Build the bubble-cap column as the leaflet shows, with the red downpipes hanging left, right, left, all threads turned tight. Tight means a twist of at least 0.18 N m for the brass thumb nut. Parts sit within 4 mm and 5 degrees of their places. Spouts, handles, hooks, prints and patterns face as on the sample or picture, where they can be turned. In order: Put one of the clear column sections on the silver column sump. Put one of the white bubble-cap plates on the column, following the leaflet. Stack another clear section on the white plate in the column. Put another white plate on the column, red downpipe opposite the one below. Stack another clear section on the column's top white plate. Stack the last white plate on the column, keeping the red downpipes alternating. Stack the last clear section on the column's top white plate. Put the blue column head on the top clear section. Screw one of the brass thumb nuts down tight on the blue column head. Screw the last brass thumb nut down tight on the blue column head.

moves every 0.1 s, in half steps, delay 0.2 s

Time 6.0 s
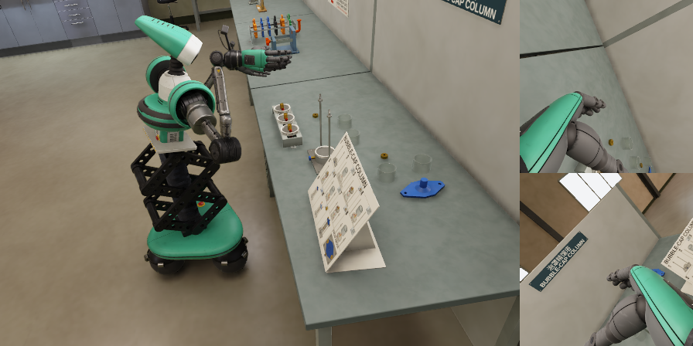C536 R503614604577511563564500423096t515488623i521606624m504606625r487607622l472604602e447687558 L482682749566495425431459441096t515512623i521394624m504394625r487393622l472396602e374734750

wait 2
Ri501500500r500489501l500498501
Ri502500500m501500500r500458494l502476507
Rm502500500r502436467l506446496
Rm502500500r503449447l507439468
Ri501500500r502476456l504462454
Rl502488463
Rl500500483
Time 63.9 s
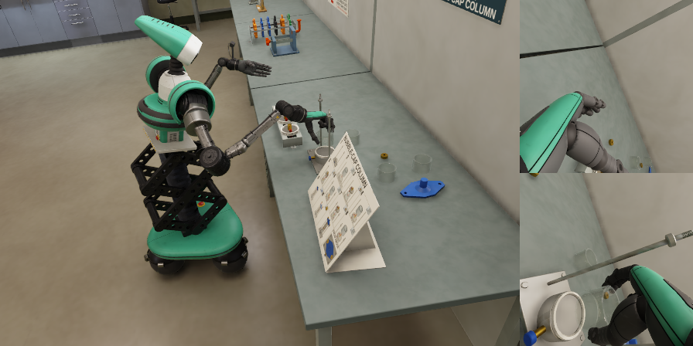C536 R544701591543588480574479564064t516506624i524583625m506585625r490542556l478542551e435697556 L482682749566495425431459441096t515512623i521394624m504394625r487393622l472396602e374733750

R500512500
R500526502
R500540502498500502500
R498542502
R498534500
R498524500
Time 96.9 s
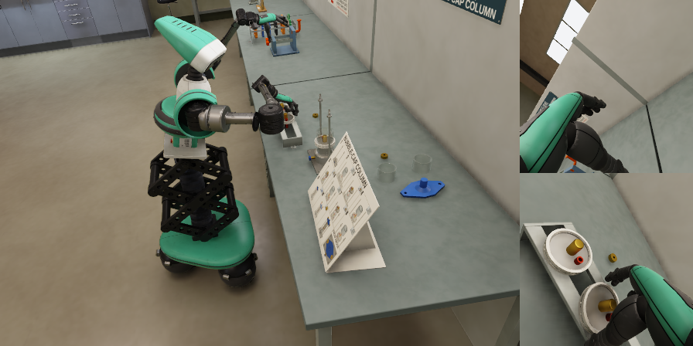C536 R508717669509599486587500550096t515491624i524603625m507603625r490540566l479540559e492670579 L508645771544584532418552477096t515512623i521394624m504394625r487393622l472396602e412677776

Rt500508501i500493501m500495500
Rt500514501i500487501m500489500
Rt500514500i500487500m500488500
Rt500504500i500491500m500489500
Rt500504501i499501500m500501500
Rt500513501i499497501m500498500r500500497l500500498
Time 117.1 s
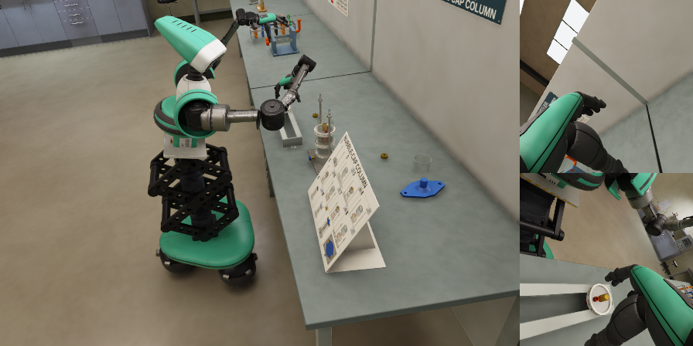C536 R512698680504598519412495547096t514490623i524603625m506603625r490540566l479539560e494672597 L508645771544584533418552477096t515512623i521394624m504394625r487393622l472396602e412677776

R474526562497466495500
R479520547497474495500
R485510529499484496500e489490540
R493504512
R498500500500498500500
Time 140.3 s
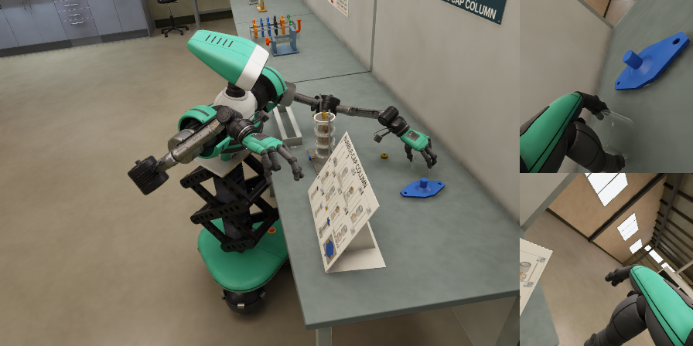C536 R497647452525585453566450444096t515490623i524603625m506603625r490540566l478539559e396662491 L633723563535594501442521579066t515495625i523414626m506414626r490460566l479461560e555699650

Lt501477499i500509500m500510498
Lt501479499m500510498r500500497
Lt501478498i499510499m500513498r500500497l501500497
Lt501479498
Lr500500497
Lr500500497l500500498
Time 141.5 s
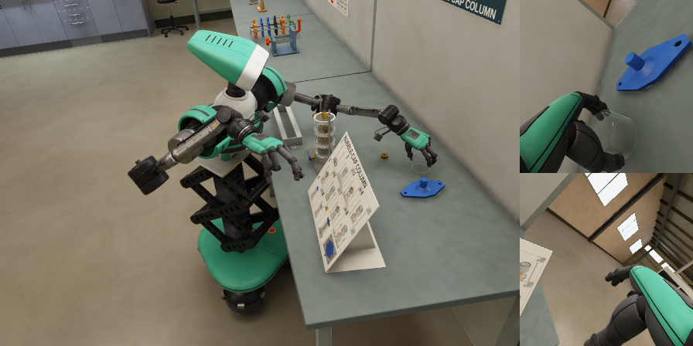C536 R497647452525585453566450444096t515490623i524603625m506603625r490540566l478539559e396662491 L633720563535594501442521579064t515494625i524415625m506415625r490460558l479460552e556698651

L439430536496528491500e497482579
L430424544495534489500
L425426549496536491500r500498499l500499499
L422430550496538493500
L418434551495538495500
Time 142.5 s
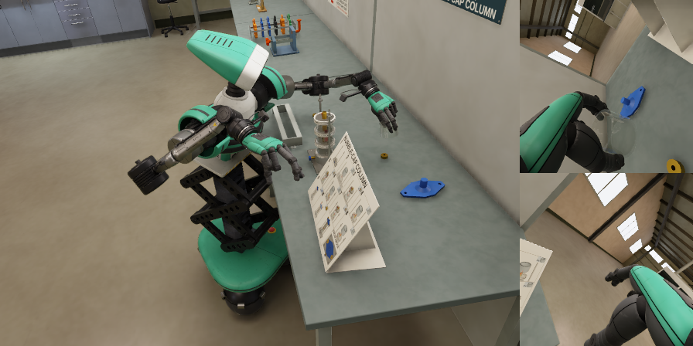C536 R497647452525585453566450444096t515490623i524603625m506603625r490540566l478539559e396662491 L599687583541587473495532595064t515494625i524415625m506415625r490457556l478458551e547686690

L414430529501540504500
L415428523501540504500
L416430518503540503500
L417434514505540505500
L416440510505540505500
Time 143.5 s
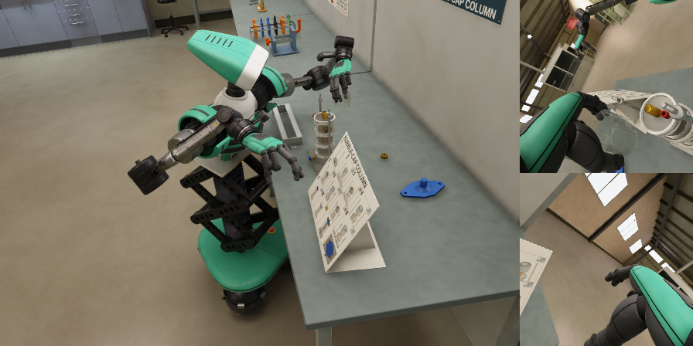C536 R497647452525585453566450444096t515490623i524603625m506603625r490540566l478539559e396662491 L556659592514591461555526579064t515494625i524415625m506415625r490457556l478458551e552680684

L458516498511518502500
L479510499
hold
hold
hold
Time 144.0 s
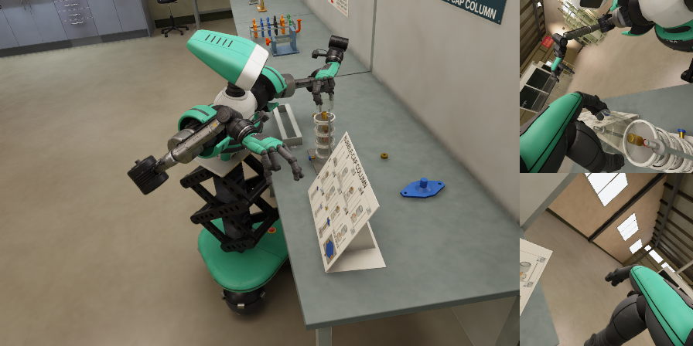C536 R497647452525585453566450444096t515490623i524603625m506603625r490540566l478539559e396662491 L544662592506594467568520571064t515494625i524415625m506415625r490457556l478458551e554680680

L498514500500500498500
L499530502499500496500
L499542502501500496500
L499542502
L498534500500500498500
L500526500
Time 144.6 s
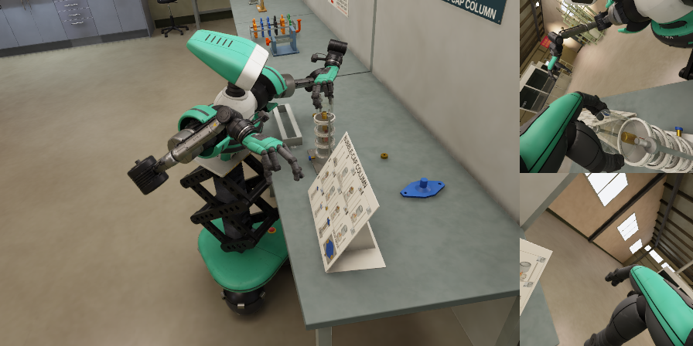C536 R497647452525585453566450444096t515490623i524603625m506603625r490540566l478539559e396662491 L544668592508594467568519571064t515494625i524415625m506415625r490457556l478458551e551682684

L500518500
L500514500
hold
hold
hold
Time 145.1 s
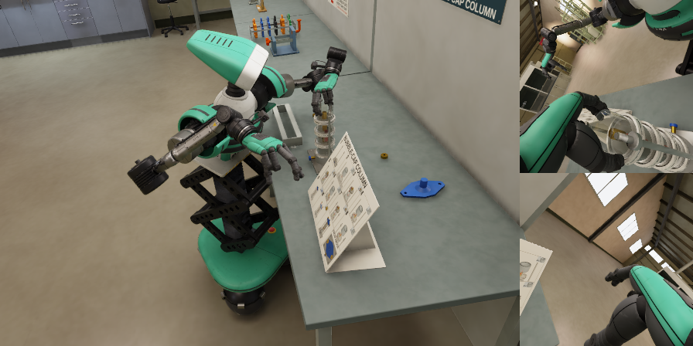C536 R497647452525585453566450444096t515490623i524603625m506603625r490540566l478539559e396662491 L544673592509594467568519571064t515494625i524415625m506415625r490457556l478458551e549683687

Lt501484499i499507500m500509499
Lt500494500i500502500m500503500
Lt500501500i500499500m500499500
Lt500501500i500499500
Lt500501500i500498500m500498500
Lt500502500i500498500m500498500
Lt501505500i500493500m500493500r500501501l500501501
Lt501509500i500489500m500490500r500501502
Lt501507500i500491500r500502506l501502505
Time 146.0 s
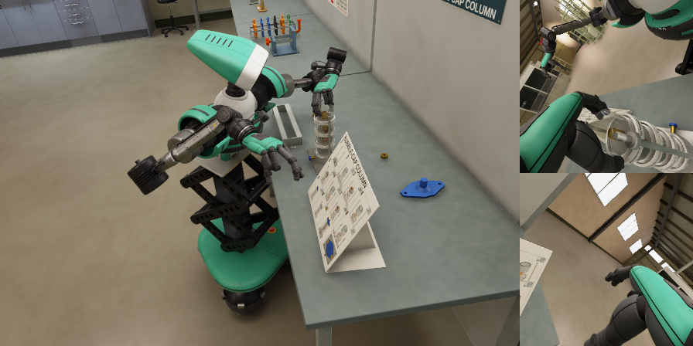C536 R497647452525585453566450444096t515490623i524603625m506603625r490540566l478539559e396662491 L544673592509594467568519571070t514497624i524412625m506412625r490457556l478458551e549683687

Lt500503500r500501504l501501504
Ll501501506
Lr500502503
L500496500r500502503l500501504
L500484500r500501503l500500502
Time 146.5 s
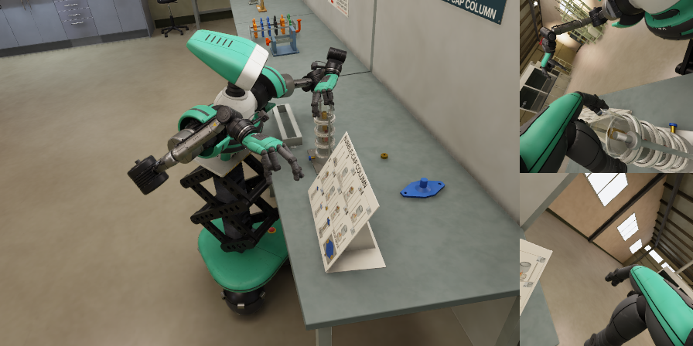C536 R497647452525585453566450444096t515490623i524603625m506603625r490540566l478539559e396662491 L544673592509594467568519571087t515504624i524402625m507403625r490459561l479460557e549683687

L500470500r500500502
L498454500
L498448500r500499501
L500452500r500499501
L500464500
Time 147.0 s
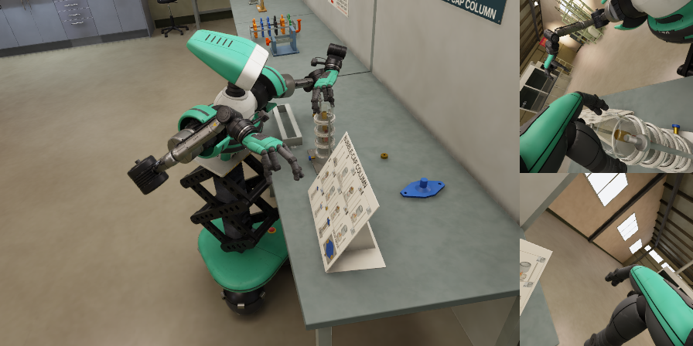C536 R497647452525585453566450444096t515490623i524603625m506603625r490540566l478539559e396662491 L544667592509594467568519571087t515504624i524402625m507403625r490461565l478461559e553681682

L500478500r500500501
hold
hold
hold
hold
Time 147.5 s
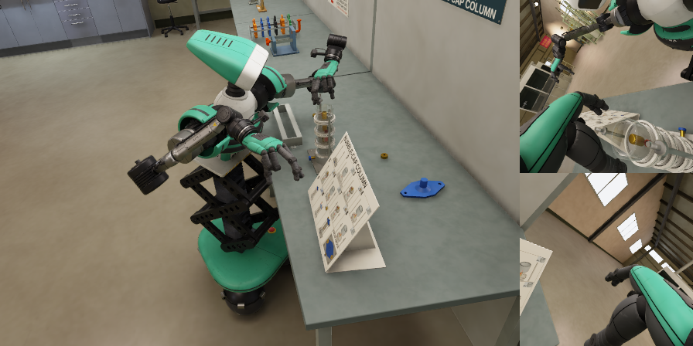C536 R497647452525585453566450444096t515490623i524603625m506603625r490540566l478539559e396662491 L544660592509594467568519571087t515504624i524402625m507402625r490460566l478461559e555680679

L503494495505488503500t500497500i500503500m500503500
L507488488507474504500t500492500i500508500m500508500
L512482481510466506500t500488500i500512500m500512500
L514482480510462508500t500489500i500512500m500512500
L516480480509462510500t500499500i500501500m500501500
L516482480509460510500t500492500i500504500m500504500r500500499l501500499e507472488
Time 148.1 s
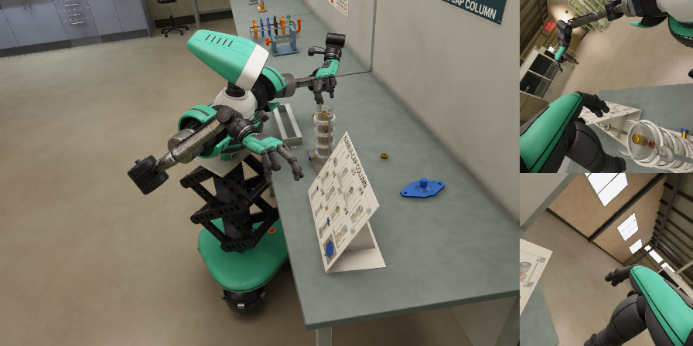C536 R497647452525585453566450444096t515490623i524603625m506603625r490540566l478539559e396662491 L546658589511596474554517583068t515495625i524412625m506412625r490460566l478461559e556676676

L515482478507460511500t500497500i500504500m500503500r499500500l501500500
L515482478507460511500i500504500m500505500r499500500
L517484477507462513500t500497500i500502500r500499500
L519486477505462513500t501488499i500505500m500506499r500499498l500500498
L521490474503460514500t500498500i500502500m500502500r501500500l500501500
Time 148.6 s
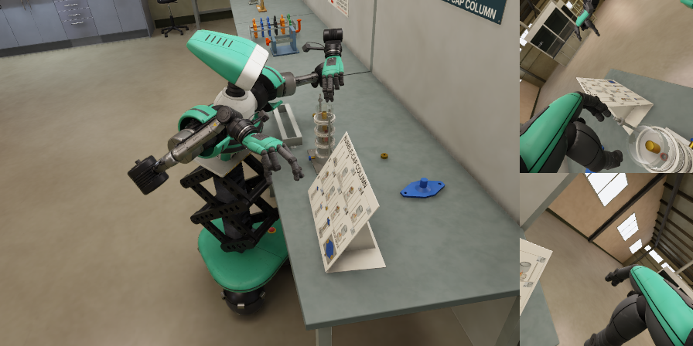C536 R497647452525585453566450444096t515490623i524603625m506603625r490540566l478539559e396662491 L549654585508598484521514597056t515489625i524418625m506418625r490460566l479461559e558669672

L522490474503460512500t500502500i500499500m500499500r500500501l500500501
L523494470503460514500
L527496467501462514500
L530502464501462512500
L534508463499460513500t500501500
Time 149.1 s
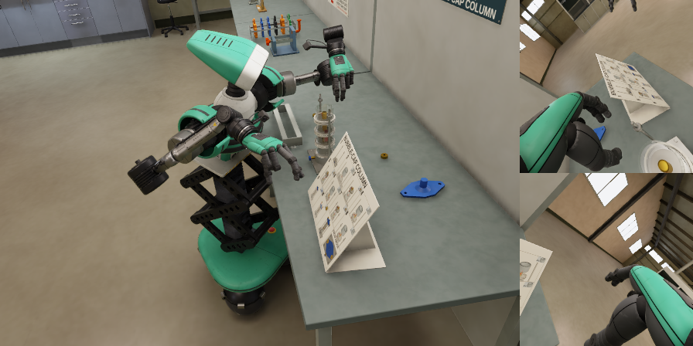C536 R497647452525585453566450444096t515490623i524603625m506603625r490540566l478539559e396662491 L555651578500599489485511598053t515486625i524419626m506419625r490460566l479461560e560665665

L538514462499460513500
L543520459497462513500
L549528457495462512500
L553536456494460510500e503506485
L558542457492460510500e502508489
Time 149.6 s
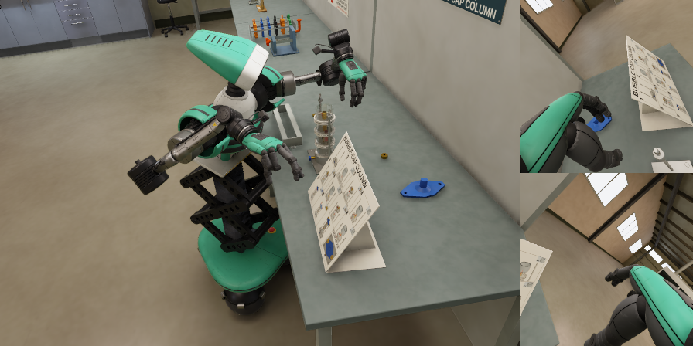C536 R497647452525585453566450444096t515490623i524603625m506603625r490540566l478539559e396662491 L564655568492599487452508588054t515487624i524418626m506419625r490459566l479461560e561665659

L560546459492460508500
L566554459490460509500
L568558459489460507500
L573566460489462505500
L574568459488462503500
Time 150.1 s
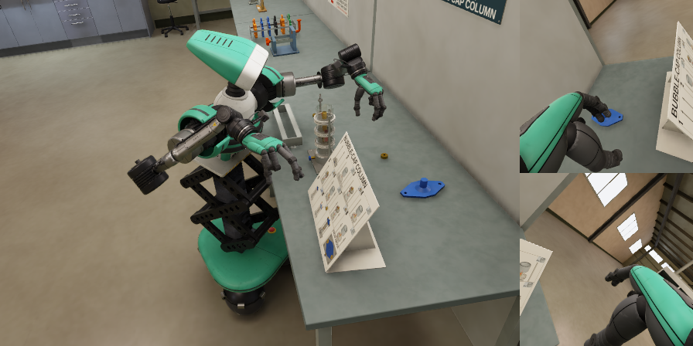C536 R497647452525585453566450444096t515490623i524603625m506603625r490540566l478539559e396662491 L580666556489597476425507565054t515487624i524418626m506419625r490459566l479461560e562669655

L575572461486460503500
L575574461486460501500
L577576461485460499500
L579578460487460497500e497526464
L576580459487460497500e494524458
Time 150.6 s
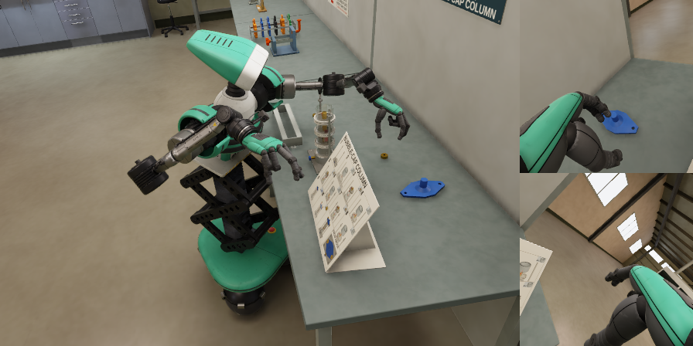C536 R497647452525585453566450444096t515490623i524603625m506603625r490540566l478539559e396662491 L599684546496593464407510535054t515487624i524418626m506419625r490459566l479461560e561677648

L574580459486462493500
L568576457487464491500
L560572461491468488500
L543554465493476489500
L527538475495484489500
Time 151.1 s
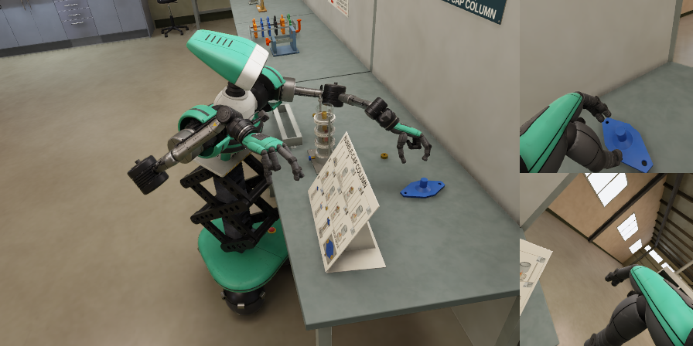C536 R497647452525585453566450444096t515490623i524603625m506603625r490540566l478539559e396662491 L618703535513588455401515502054t515487624i524418626m506419625r490459566l479461560e559684635

L513518487
L505506497499496496500
hold
hold
hold
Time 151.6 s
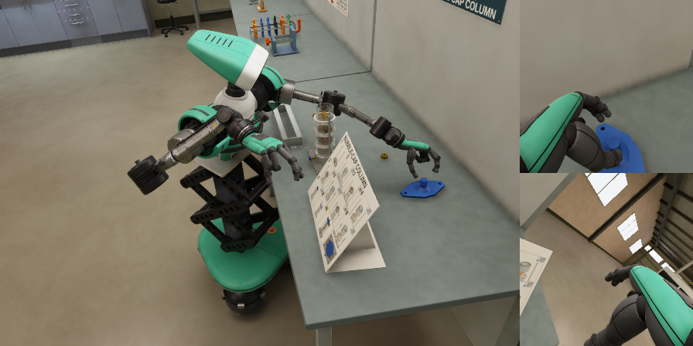C536 R497647452525585453566450444096t515490623i524603625m506603625r490540566l478539559e396662491 L624710530522586454403521492054t515487624i524418626m506419625r490459566l479461560e557686630

L498512499t500495500i500505500m500505500
L498528499
L498540499t500495500i500505500m500505500
L500542500t500496500i500505500m500504500
L500536500498500500500t500498500i500502500m500501500
L498526500t500491498i500505499m500504499r500500498l500500498e500504502
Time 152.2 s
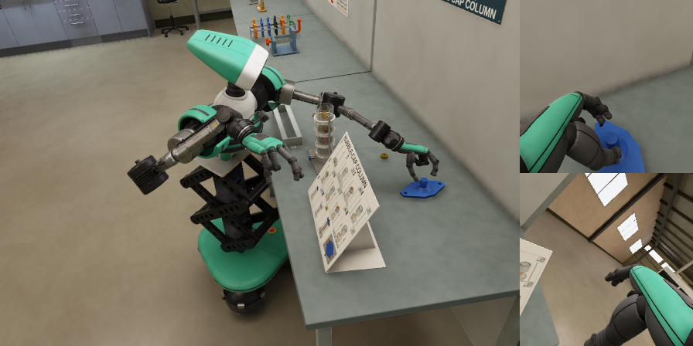C536 R497647452525585453566450444096t515490623i524603625m506603625r490540566l478539559e396662491 L623716530523586455403521492044t515483625i524424626m506424625r490459566l479461560e556689630

L498512500t500499500i500501500m500501500r500501500l500500499
Lt500492499i500505499m500504499r500500499l500500499
Lt500503501i500499501m500500501r500500501l500500501
Li500499500
hold
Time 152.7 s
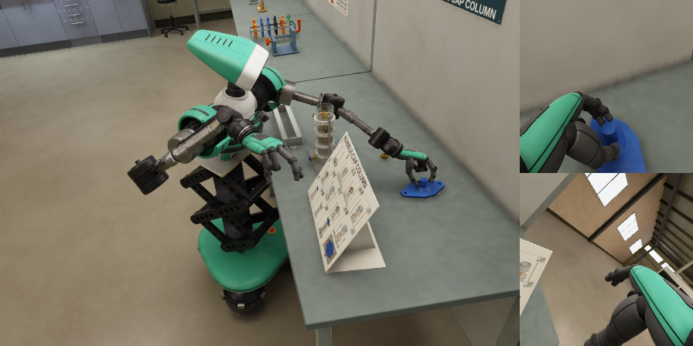C536 R497647452525585453566450444096t515490623i524603625m506603625r490540566l478539559e396662491 L623720530522586454403521492032t515476624i524429625m506428625r490460565l478461559e556689630

Lt500495500i500506500m500505500
Lt500488500i500512500m500511500
Lt500487500i500512500m500513500
Lt500496499i500502499m500502499
Lt501487496i499506498m499504497r500500498l501500498
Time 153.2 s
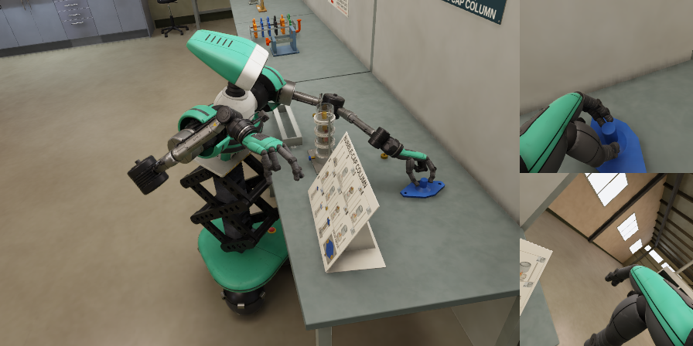C536 R497647452525585453566450444096t515490623i524603625m506603625r490540566l478539559e396662491 L623720530522586454403521492022t515472625i524435626m506434626r490460566l478461560e556689630

Lt503474489i498512495m499510494r500500497
Lt504468486i497517494m499515493l501500497
Lr500500497
L500490502t503470487i497518494m500516494r500500497l501500498
L500478500t503473488i498517494m500514494r500500497l501500498
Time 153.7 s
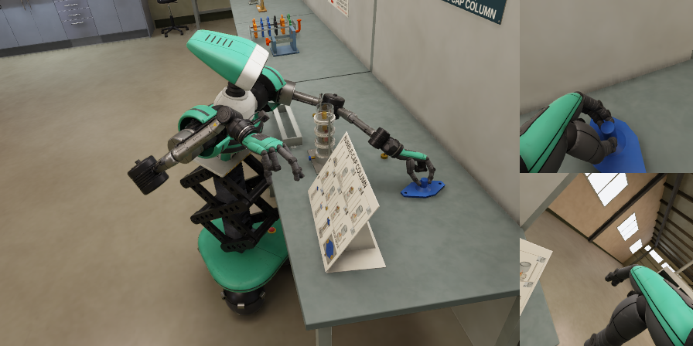C536 R497647452525585453566450444096t515490623i524603625m506603625r490540566l478539559e396662491 L623720530522586454403521492017t515468623i524436625m506436624r490460564l479461557e556689630

L496460507500506500500t502479492i498513496m500511496r500500497l500500498
L488448519500514500500t503475490i498514495m499512495l500500498
L482434537500522500500t503471488i497515495m499513494r500499497l500500498
L475422549498532500500t504468486i498517494m500515493l500499498
L471414557498540500500r500499498l500499498
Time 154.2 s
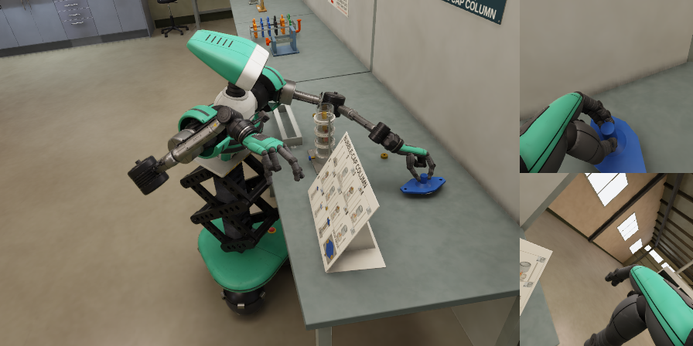C536 R498647452525585453566450444096t515490623i524603625m506603625r490540566l478539559e396662491 L622713532519586453402521497017t515469624i524437625m506437625r490460560l479460554e558687636

L467416559498542499500r500499498e510470592
L463418558498542500500l500499499
L461418559498542500500
L456420556498544500500i496515494r499499499l500499499
L452422555498544500500
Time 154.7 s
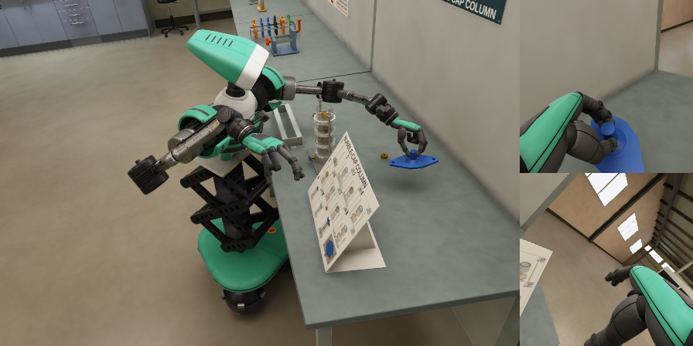C536 R498647452525585453566450444096t515490623i524603625m506603625r490540566l478539559e396662491 L614694546503586448407521529016t514469624i525438625m507437625r490459557l478459551e560681658

L445424553498542500500
L439426552498542500500
L434426551500542500500
L432422551500544502500
L433420553500544502500
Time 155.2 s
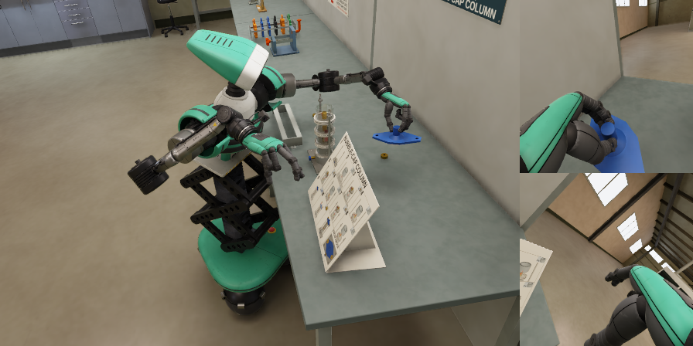C536 R498647452525585453566450444096t515490623i524603625m506603625r490540566l478539559e396662491 L600676559485585450423522560017t514469624i524438625m507437624r490458556l478458551e558676671

L431420554499544502500e495478520
L428426552500542500500e495476520
L426432553500542500500t506467485m499514494r500499500
L424444549500544500500
L419454548500544502500
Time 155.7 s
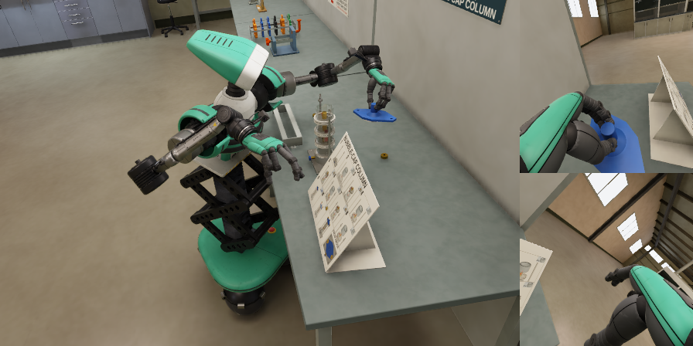C536 R498647452525585453566450444096t515490623i524603625m506603625r490540566l478539559e396662491 L582658573469586459450522584017t514469624i524438625m507437624r490458556l478458551e556671677

L415468547500542502500
L410478546500542502500
L408488543500542500500
L409496539502542500500
L419504532502536500500e493502514
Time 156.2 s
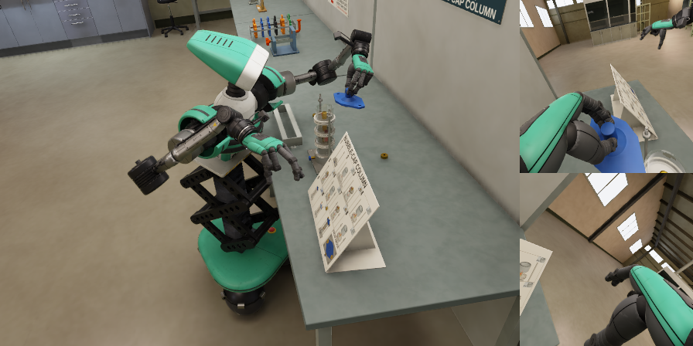C536 R497647452525585453566450444096t515490623i524603625m506603625r490540566l478539559e396662491 L560650585457586473483522596017t515469624i524437625m507437625r490457556l478458551e555671680

L440504523500526502500
L464502515500516502500
L485500508
L496498501
hold
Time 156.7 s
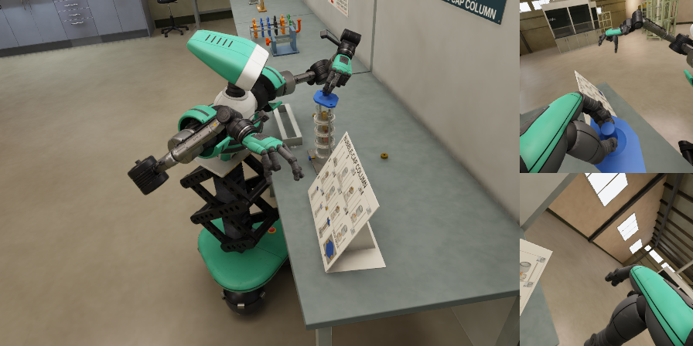C536 R497647452525585453566450444096t515490623i524603625m506603625r490540566l478539559e396662491 L545651592453587484506521598017t515469624i524437625m507437625r490457556l478458551e554672683

hold
L498502500505500497500
L496510499510498491500
L496518499
L498522500
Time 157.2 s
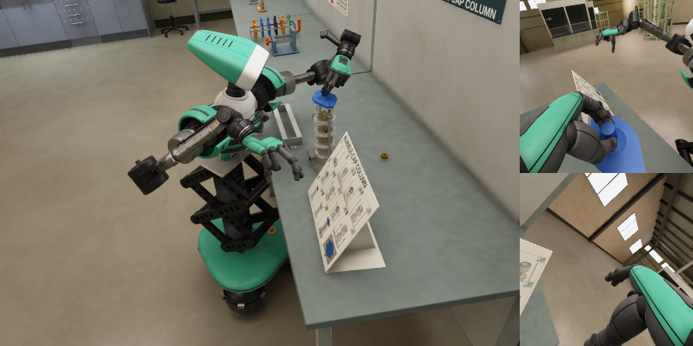C536 R497647452525585453566450444096t515490623i524603625m506603625r490540566l478539559e396662491 L544652592454588487506518598017t515469624i524437625m507437625r490457556l478458551e554671682

L500522502
L500520502
L500516500
L498512500
L498506500
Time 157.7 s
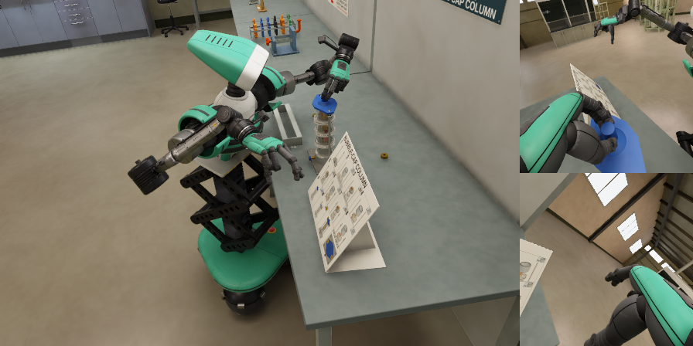C536 R497647452525585453566450444096t515490623i524603625m506603625r490540566l478539559e396662491 L544658592456589488506516599017t515469624i524437625m507437625r490457556l478458551e553673685

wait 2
L500502500t504475491i498513496m499511496
Lt501491498i499504499m500504499
L500500500t500501500i500499500m500499500
L500500500502500500500t500501500i500499500m500499500
Lt500501500i500498500m500498500
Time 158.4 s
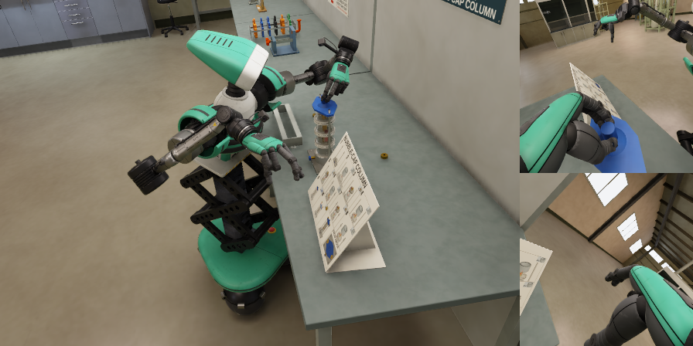C536 R497647452525585453566450444096t515490623i524603625m506603625r490540566l478539559e396662491 L544659592456589488506516598018t515470624i524437625m507437625r490457556l478458551e552673685

Lt500502500i500498500m500498500
Lt500506500i500494500m500494500r500501501l500501501
Lt500512500i500489500m500489500r500501502
Lt500515500i500485500m500485500r500502506l501502505
Li500490500m500489500r500501504l501501504
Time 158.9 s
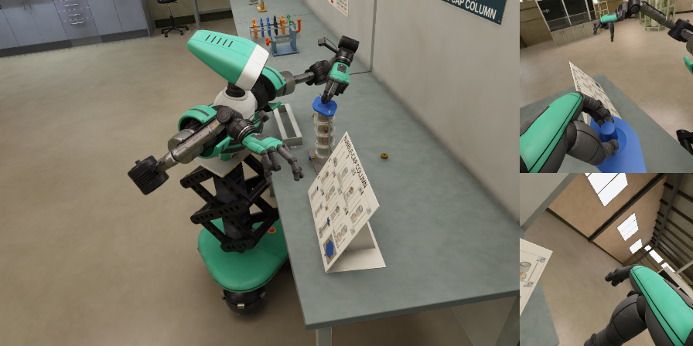C536 R497647452525585453566450444096t515490623i524603625m506603625r490540566l478539559e396662491 L544659592456589489506515599028t515475624i524431625m507431625r490458556l478459551e553673685

Lt500506500r500503504l501502504
Lr500502503l501502503
Lr500501503l501501503
hold
Lr500499502
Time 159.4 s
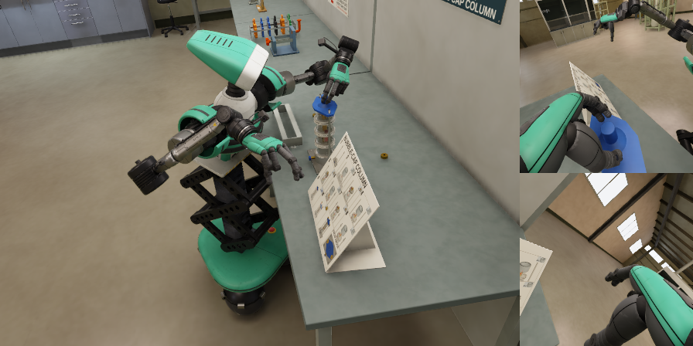C536 R497647452525585453566450444096t515490623i524603625m506603625r490540566l478539559e396662491 L544659592456589489506515599054t515488624i524419625m507418625r490461563l479462557e553673685

Ll500499501
L498496500
L498484500r500500501
L500472500l500500501
L508472500500494498500
L517480502501488496500
L534492504502478493500
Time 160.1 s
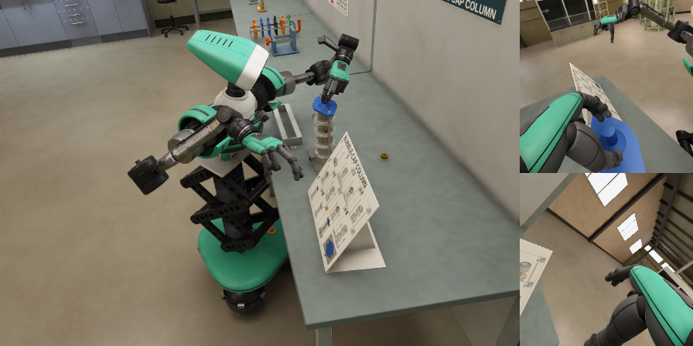C536 R497647452525585453566450444096t515490623i524603625m506603625r490540566l478539559e396662491 L544656592456589489506515599054t515488624i524419625m507418625r490460566l479461559e554672683

L547500505506468490500
L555506505506462490500
L555510505507462488500
L554514503508462490500
L554516501508462490500
